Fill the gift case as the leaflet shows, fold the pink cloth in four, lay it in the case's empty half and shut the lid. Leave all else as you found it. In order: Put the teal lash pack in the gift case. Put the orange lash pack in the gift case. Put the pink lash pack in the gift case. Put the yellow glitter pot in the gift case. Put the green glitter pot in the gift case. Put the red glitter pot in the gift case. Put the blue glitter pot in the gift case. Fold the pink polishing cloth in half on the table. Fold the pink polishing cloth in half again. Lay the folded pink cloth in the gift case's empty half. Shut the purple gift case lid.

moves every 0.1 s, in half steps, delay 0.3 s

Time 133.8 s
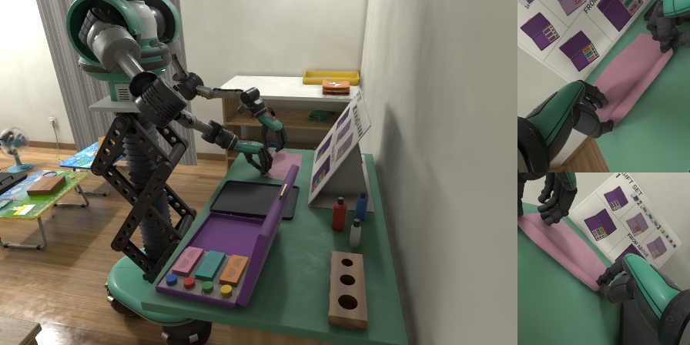C526 R501633526537593491593464503000t510544622i523548625m504559624r487547622l472549610e439553459 L512631571500600500413500548034t515477624i521429625m504428625r488429622l472426609e424582635

L500506502
L498506502
Li500499500
hold
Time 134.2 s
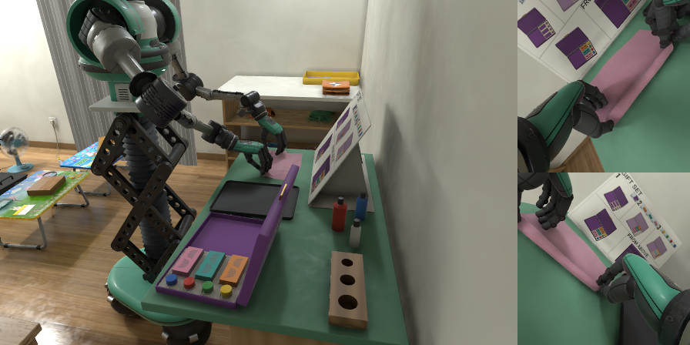C526 R501633526537593491593463503000t510544622i523548625m504559624r487547622l472549610e439553459 L512634571500600500413500548033t515477624i521429625m504429625r488429622l472426609e423583635

hold
L498506502t500495500i500504500m500505500r500505500l500505500
L496506503
L493506505i500504500m500505500r500505500l500505500
L491506505t500495500i500505500m500505500r500505500l500505500
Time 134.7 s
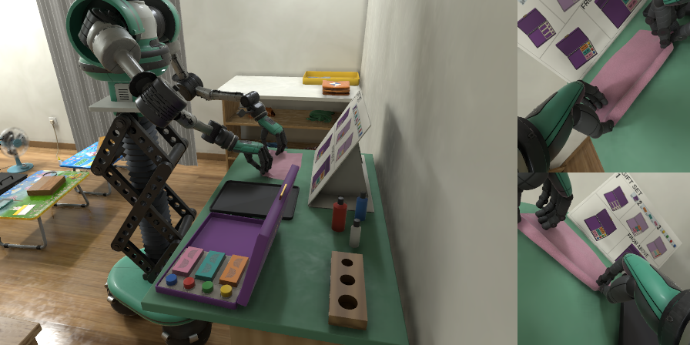C526 R501633526537593491593463503000t510544622i523548625m504559624r487547622l472549610e439553459 L512634571500600500413500548032t515477624i521430625m504430625r488430622l472427609e423583635

L491506505m500505500r500505500l500505500
L491506505t500496500i500505500m500505500r500505500l500505500
L491506505t500496500i500505500m500505500r500505500l500505500
L491506505t500496500i500505500m500505500r500505500l500505500
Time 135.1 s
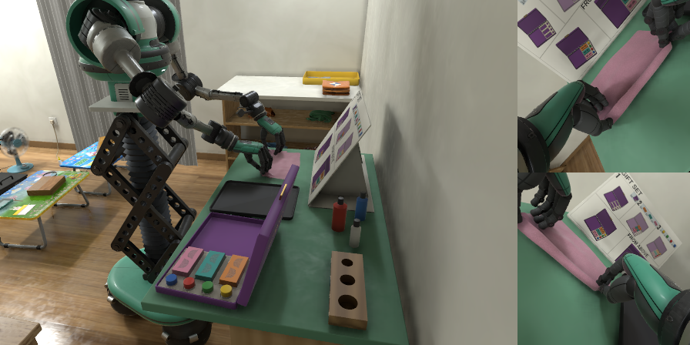C526 R501633526537593491593463503000t510544622i523548625m504559624r487547622l472549610e439553459 L511634571500600500413500548021t515471624i521434625m504436625r488437622l472434609e422583635

L491506507t500496500i500506500m500505500r500506500l500505500
L491506507t500495500i500506500m500506500r500506500l500505500
L491506507t500495500i500507500m500506500r500506500l501505500
L491506507t500495500i500507499m500506499r500506500l501505500
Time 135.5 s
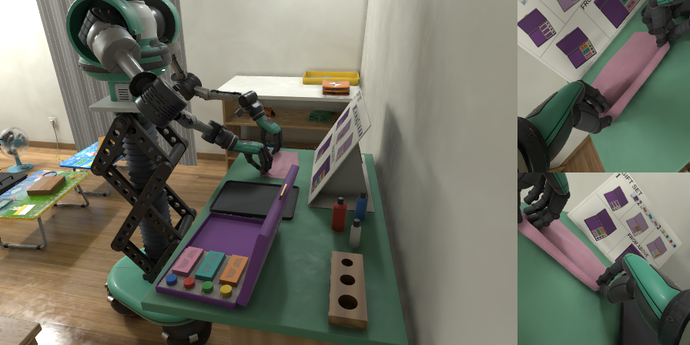C526 R501633526537593491593463503000t510544622i523548625m504559624r487547622l472549610e439553459 L510634572500600500413500548011t515466624i521439626m504441626r488444622l472441609e421583636

L491506505t500495500i500508499m500506499r500506500l500505500
L493506505t500495500i500507499m500506500l500505500
Lt500494500i500507499m500506500
L496506503t499493499i500507498m501501499
